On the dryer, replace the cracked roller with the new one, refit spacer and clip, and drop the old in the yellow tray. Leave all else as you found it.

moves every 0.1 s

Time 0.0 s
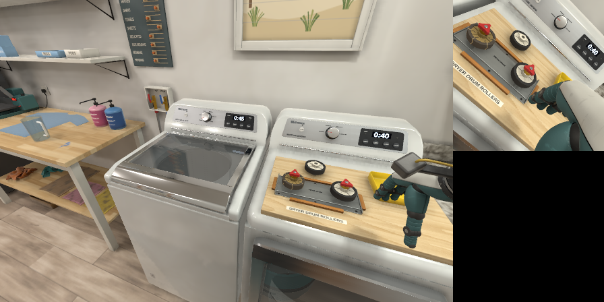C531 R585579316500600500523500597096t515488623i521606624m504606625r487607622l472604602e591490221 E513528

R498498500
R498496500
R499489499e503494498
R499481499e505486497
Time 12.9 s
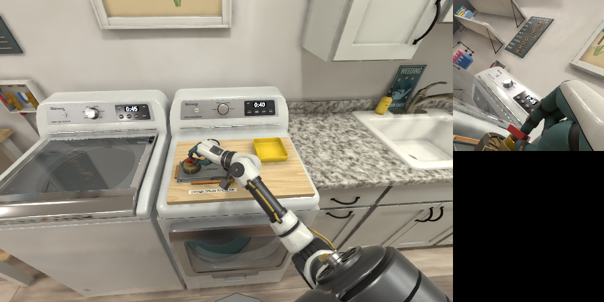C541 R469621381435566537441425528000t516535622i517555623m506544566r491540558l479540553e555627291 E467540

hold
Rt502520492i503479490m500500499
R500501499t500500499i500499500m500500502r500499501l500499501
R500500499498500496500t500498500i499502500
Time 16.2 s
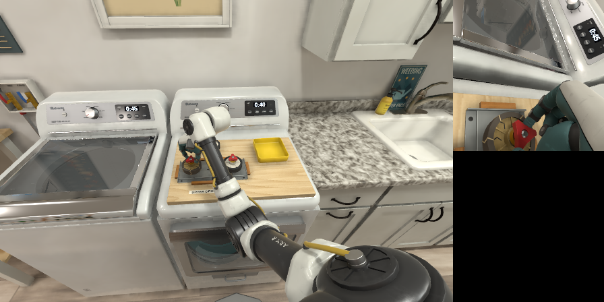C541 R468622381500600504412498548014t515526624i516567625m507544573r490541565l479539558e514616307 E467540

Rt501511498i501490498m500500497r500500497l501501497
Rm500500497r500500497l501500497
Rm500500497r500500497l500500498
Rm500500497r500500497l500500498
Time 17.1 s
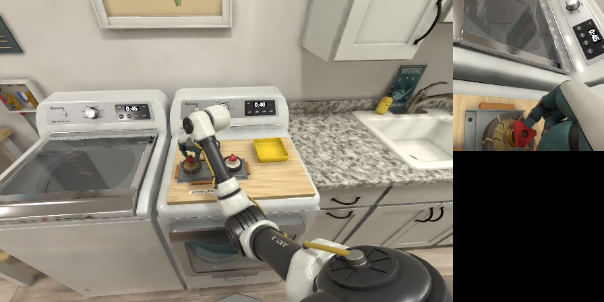C541 R467620381500600504412498548014t515526624i515566625m507544565r491541557l479540552e514615308 E467540

R497479509
R495484522500499500500
R491490535m500501499r500501499l500501500
R490495544501498500500
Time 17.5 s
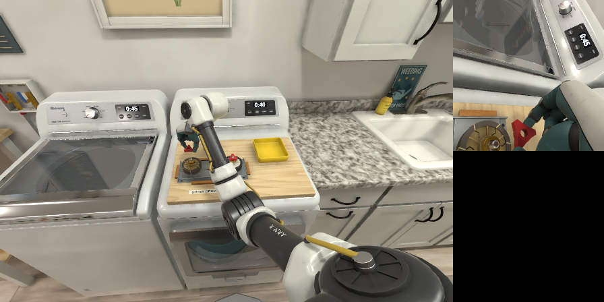C541 R466614387500600504412498547014t515527624i515566625m507545563r490542557l478541551e511606315 E467540

R489498546
R490505542501499500500
R492519534501499500500
R494533524
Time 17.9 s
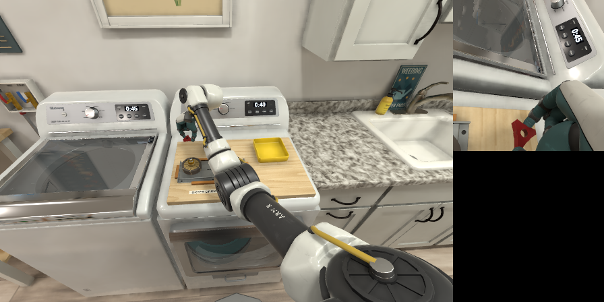C541 R462617407500600504411498545014t515527624i515566625m507545563r490543556l478542551e507591323 E467540

R497541512
R499540504
R500534500
R500522499
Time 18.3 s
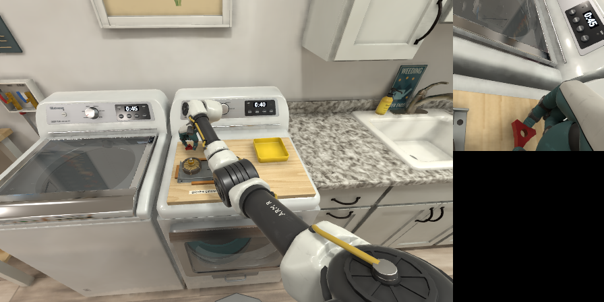C541 R461633411500600504411498545014t515527624i515566625m507545563r490543556l478542551e506590324 E467540

R499509498
hold
R500498498
hold
hold
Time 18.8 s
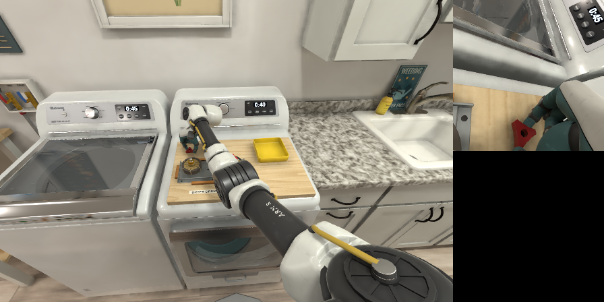C541 R461636411500600505411498545014t515527624i515566625m507545563r490543556l478542551e506590324 E467540

hold
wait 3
Rt501506499i501494499
R500497498t500501500i500499500
Rt500498500i500502500
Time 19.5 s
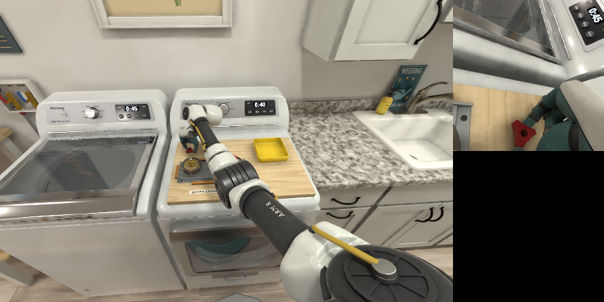C541 R461635411500600505411498545016t515526625i515567626m507545563r490543556l478542551e506590324 E467540

Rt500496500i500504500
Rt500496500i500504500
Rm500500501r500500501l500500501
Rm500499505r500500503l501498503
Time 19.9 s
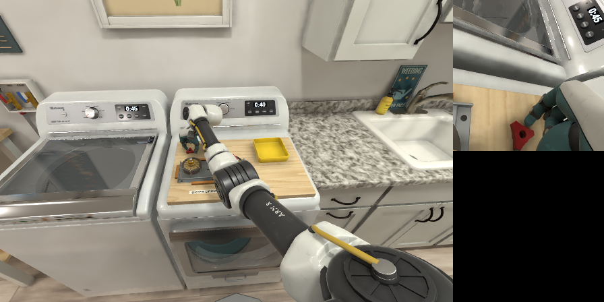C541 R461635411500600505411498545022t515522624i515572626m507545563r490543557l478542552e506590324 E467540

Ri500501500m500498507r500499503l500499503
R500497498t500498500i500502500m500498508r500498506l501498505
R500496497i500502500m499500506l500499503
R500491497t500492500i500508500r500500504l500500503
